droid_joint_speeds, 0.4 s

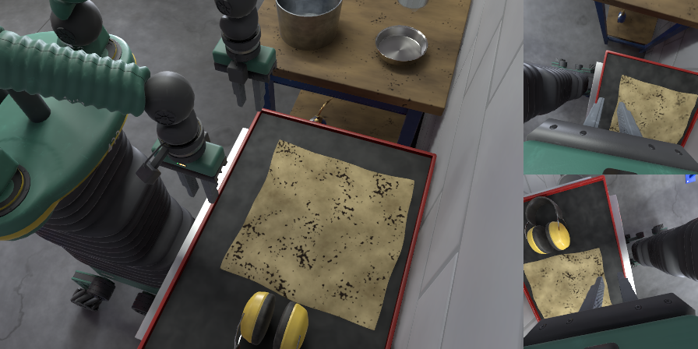R joints -2 20 15 95 -6 66 -68, 482 -94 1165, 0 0 -100, -100 6 0, 30. L joints 4 20 15 94 -5 66 -81, 494 137 1165, 0 0 -100, 100 -5 0, 30. Torso joints 739. Base. Camera 768 -429 1884, -23 48 -85, 94 32 -7

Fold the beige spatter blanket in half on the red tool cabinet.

[0.00, 0.02, 0.00, -0.02, 0.00, 0.00, -0.01, 0.73, -0.01, 0.02, 0.00, -0.03, -0.01, 0.01, 0.01, 0.73, 0.000, 0.117, -0.006, -0.088]
